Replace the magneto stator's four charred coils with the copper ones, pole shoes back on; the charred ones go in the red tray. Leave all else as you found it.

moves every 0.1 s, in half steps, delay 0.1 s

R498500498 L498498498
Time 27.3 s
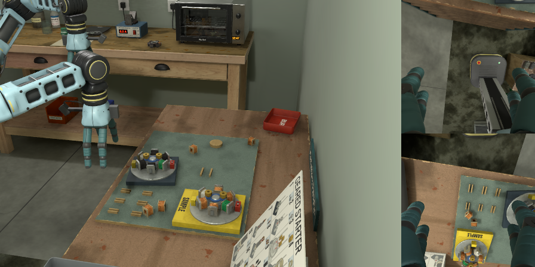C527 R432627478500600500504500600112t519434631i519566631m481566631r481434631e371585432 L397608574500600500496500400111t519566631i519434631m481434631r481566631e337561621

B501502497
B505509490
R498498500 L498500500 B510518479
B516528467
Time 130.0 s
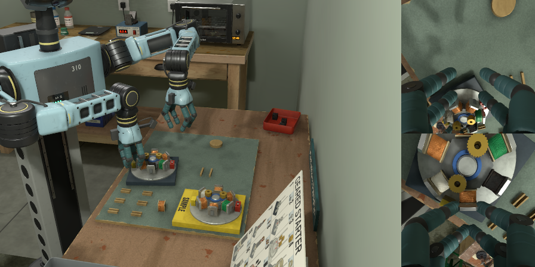C527 R441664521502600500548500412018t519483630i519517630m481506630r481497631e385604468 L477649558500600500584500446029t518523631i519477631m481477631r481523631e481592634

R496516498
R496516498
R496514500
R498498500500500500500
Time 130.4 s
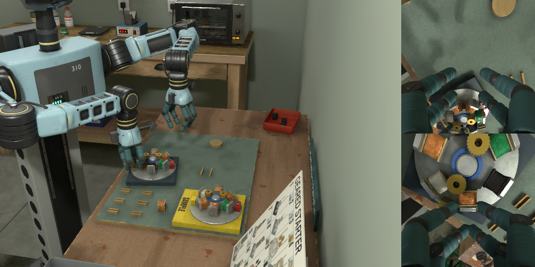C527 R441665521502600500548499412018t519483630i519517630m481506630r481497631e385605468 L477649558500600500584500446029t518523631i519477631m481477631r481523631e481592634

hold
hold
hold
hold
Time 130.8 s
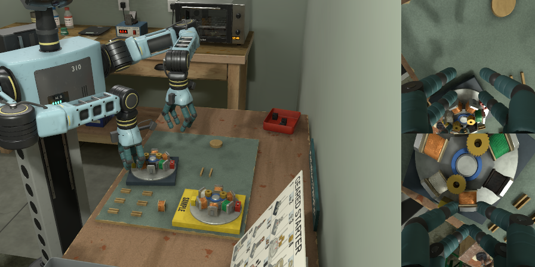C527 R441665521502600500548499412018t519483630i519517630m481506630r481497631e385605468 L477649558500600500584500446029t518523631i519477631m481477631r481523631e481592634

hold
Rt500522490i499464477m500468476r500534474
R496500500t500508497i500486494m500488493r500513493
Rt500499500i500501500m500501500r500499500
Rt500497500i500503500m500503500r500497500
Rt500495500i500505500m500504500r500495500
R498496500t500489500i500510500m500515500r500482499
R498478500t500489501i500510501r500483500
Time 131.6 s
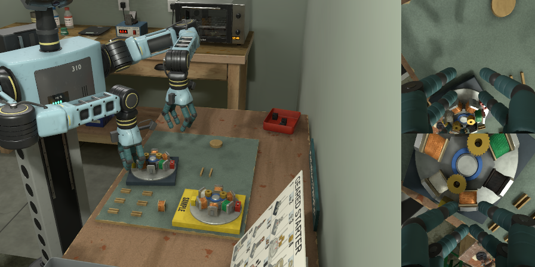C527 R441665521502600500548499412025t519480630i519520630m481509631r481493631e385605468 L477649558500600500584500446029t518523631i519477631m481477631r481523631e481592635

R500456498500494502500t500490501i500504501m500512500
R511442489500470502500t500501501i500498501r500493500
R525442478500440502500t500506500i500496500m500503500
R542460469498406502500
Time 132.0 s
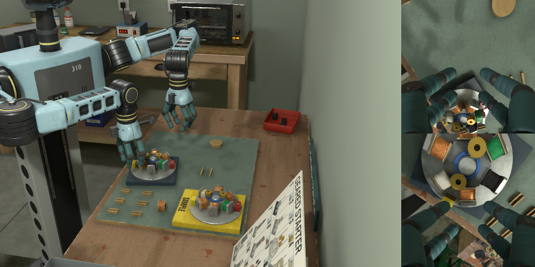C527 R442659521501600501552500414042t519469631i519527631m481523631r481477631e385602468 L477649558500600500584500446029t518523631i519477631m481477631r481523631e481592635

R554478464498386502500r500499500
R558494466498380502500
R554500470500388500500
R539512479500414500500
